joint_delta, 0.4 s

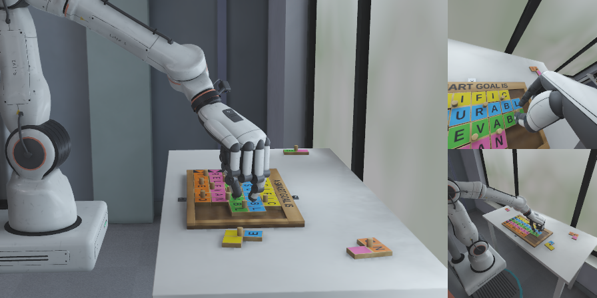R joints 8 -13 133 -46 37 51, 510 -111 53, 2 2 -100, 75 -66 0, 7, tips 21 47 176, 22 87 178, 9 62 102, -14 58 89, -31 57 81. Torso joints 304. Base. Camera 384 -1474 448, 6 97 -22, 100 -6 0

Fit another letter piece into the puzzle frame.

R449483469492577492501t500500500i500500500m500500503r500499504l500500502 B500500500
